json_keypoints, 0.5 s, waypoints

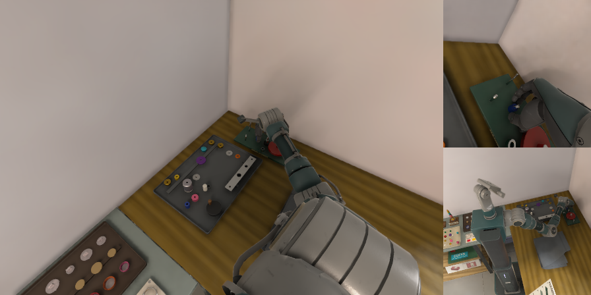R 437 -640 36, 1 0 -100, 60 -80 1, 24, tips 15 27 125, 24 66 126, 6 66 125, -10 40 65, -21 38 58. Base. Head -46 48. Camera 107 -63 683, 47 -48 -75, -72 -70 0
{"arm": {"points": [435.6, -639.6, 155.8, 424.0, -622.3, 35.6, 450.6, -657.9, 36.1], "thumb": [14.8, 26.7, 124.8], "index": [23.6, 65.9, 125.6], "middle": [6.3, 66.4, 125.4], "ring": [-9.5, 40.1, 64.6], "little": [-20.9, 38.4, 58.0]}, "base": [0.0, 0.0, 0.000], "head": [-0.797, 0.838]}

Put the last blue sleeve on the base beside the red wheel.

{"arm": {"points": [435.1, -639.1, 177.4, 423.5, -621.8, 57.1, 450.2, -657.4, 57.6], "thumb": [14.6, 26.1, 124.8], "index": [23.6, 66.0, 125.6], "middle": [6.3, 66.0, 125.3], "ring": [-9.6, 40.1, 65.4], "little": [-21.0, 38.9, 59.2]}, "base": [0.2, -0.2, 0.000]}
